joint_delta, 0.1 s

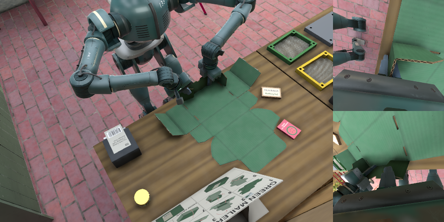R joints 96 40 -98 106 -72 57 -108, 440 -47 81, 0 50 -86, -19 -85 -49, 0. L joints 93 32 -101 107 -91 80 -15, 417 96 15, 0 0 -100, 100 -1 0, 6. Torso joints 309. Base. Camera 970 -435 957, -49 24 -84, 57 82 -9

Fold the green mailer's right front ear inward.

R531509511488540532483500 L493501496495498494493502 B500500500
